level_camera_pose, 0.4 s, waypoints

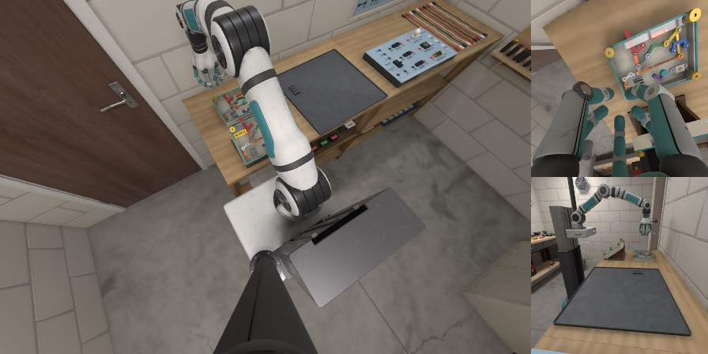R -251 611 713, 0 100 0, 70 0 -72, 39, tips 0 -27 146, 26 -8 146, 16 22 146, -16 22 147, -25 -9 146. Base. Camera 825, 0 93 36, 100 0 0
R437653428500600500570500428039t500500500i500500500m500500500r500500500l500500500 B500500500

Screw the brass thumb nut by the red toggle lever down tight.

done
